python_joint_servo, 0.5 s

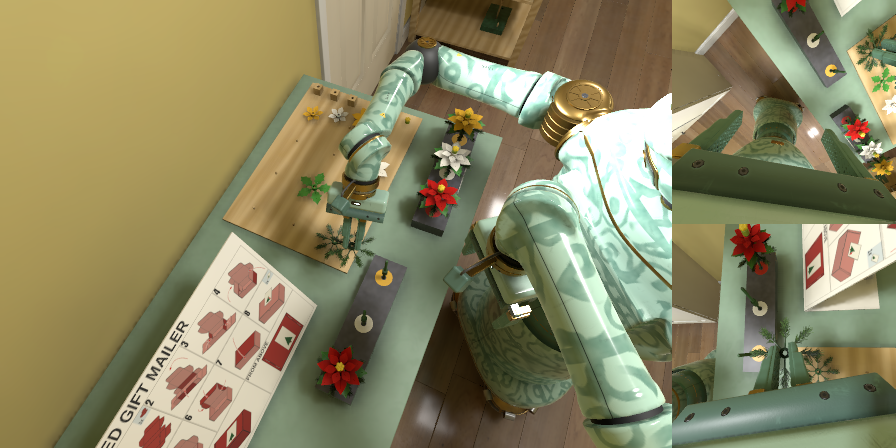R joints 99 52 -77 107 -111 82 -32, 570 -164 906, 23 44 -87, 89 -46 0, 14. L joints 137 18 -84 102 -99 122 -133, 411 28 1071, 0 0 -100, 0 -100 0, 110. Torso joints 184. Base. Camera 658 184 1696, -7 -45 -89, -97 24 -4
right.servo_j([1.735, 0.906, -1.337, 1.868, -1.939, 1.439, -0.562])
right.gripper.move(0.014)
left.servo_j([2.397, 0.313, -1.460, 1.782, -1.728, 2.125, -2.330])
left.gripper.move(0.110)
torso.move(0.184)
base.move(0.000, 0.000, 0.000)

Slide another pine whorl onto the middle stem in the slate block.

right.servo_j([1.749, 0.741, -1.348, 1.943, -2.073, 1.448, -0.279])
right.gripper.move(0.010)
